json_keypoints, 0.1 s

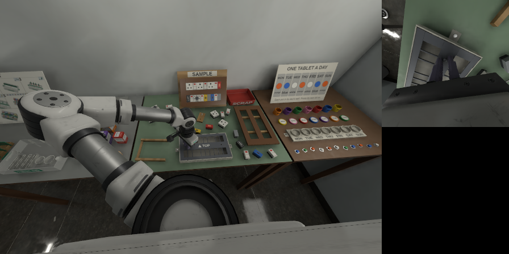R 584 -12 41, -1 1 -100, 78 62 0, 14. Base. Head -4 53. Camera 244 -6 649, 61 -5 -79, -8 -100 0
{"arm": {"points": [585.1, -12.6, 161.5, 570.7, -22.3, 41.5, 597.4, -1.1, 41.4]}, "base": [0.0, 0.0, 0.000], "head": [-0.076, 0.917]}

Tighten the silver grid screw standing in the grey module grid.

{"arm": {"points": [584.4, -12.6, 161.4, 569.9, -22.2, 41.4, 596.7, -1.0, 41.3]}, "head": [-0.079, 0.917]}
